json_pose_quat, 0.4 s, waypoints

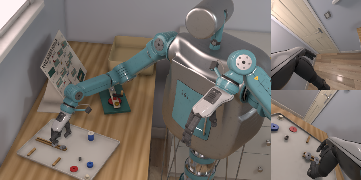R 496 -405 41, 0 0 -100, 98 20 0, 23, tips 16 20 106, 17 73 107, 6 44 74. L 426 267 503, 0 0 -100, -100 0 0, 96, tips 15 12 123, 21 -106 124, 4 -106 125. Base. Camera 1133 766 1188, -56 -62 -55, -76 65 5
{"right": {"position": [0.496, -0.405, 0.041], "rotation": [0.001, -0.633, -0.774, -0.001], "gripper": 0.023, "thumb": [0.016, 0.020, 0.106], "index": [0.017, 0.073, 0.107], "middle": [0.006, 0.044, 0.074]}, "left": {"position": [0.426, 0.267, 0.503], "rotation": [0.000, 0.707, -0.707, 0.000], "gripper": 0.096, "thumb": [0.015, 0.012, 0.123], "index": [0.021, -0.106, 0.124], "middle": [0.004, -0.106, 0.125]}, "base": [0.000, 0.000, 0.000]}

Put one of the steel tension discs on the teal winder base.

{"right": {"position": [0.503, -0.402, 0.033], "rotation": [-0.003, -0.637, -0.771, 0.001], "thumb": [0.017, 0.020, 0.106], "index": [0.017, 0.074, 0.107], "middle": [0.006, 0.044, 0.075]}, "left": {"position": [0.426, 0.267, 0.504]}}
